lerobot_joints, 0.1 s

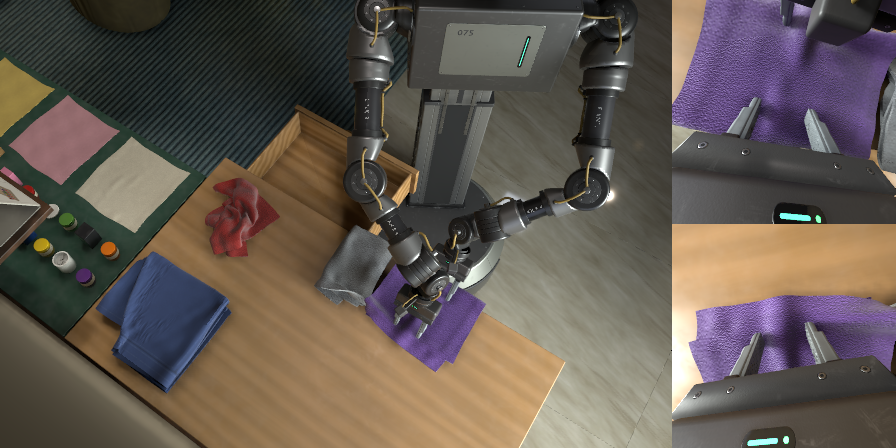R joints 57 6 -86 49 -55 -43 -31, 622 -143 821, 33 -19 -93, -50 -87 0, 58. L joints 56 3 -108 75 -25 -46 108, 513 -64 821, 49 -27 -83, -49 -87 -1, 62. Torso joints 895. Base. Camera 1170 -261 2482, -45 -5 -89, -6 100 -3
{"right_j1.pos": 57.4, "right_j2.pos": 6.3, "right_j3.pos": -86.1, "right_j4.pos": 48.5, "right_j5.pos": -54.9, "right_j6.pos": -43.3, "right_j7.pos": -30.6, "right_grip.pos": 53, "left_j1.pos": 56.0, "left_j2.pos": 2.5, "left_j3.pos": -108.2, "left_j4.pos": 74.9, "left_j5.pos": -24.9, "left_j6.pos": -45.8, "left_j7.pos": 108.4, "left_grip.pos": 56, "t1.pos": 894.6, "forward.pos": 0.0, "left.pos": 0.0, "turn_left.pos": 0.0}

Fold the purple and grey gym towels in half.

{"right_j1.pos": 57.1, "right_j2.pos": 7.1, "right_j3.pos": -86.2, "right_j4.pos": 49.0, "right_j5.pos": -54.9, "right_j6.pos": -43.0, "right_j7.pos": -30.7, "right_grip.pos": 44, "left_j1.pos": 55.5, "left_j2.pos": 1.7, "left_j3.pos": -107.9, "left_j4.pos": 73.9, "left_j5.pos": -25.3, "left_j6.pos": -45.4, "left_j7.pos": 108.5, "left_grip.pos": 47, "t1.pos": 894.1, "forward.pos": -0.2, "left.pos": 0.0, "turn_left.pos": 0.0}
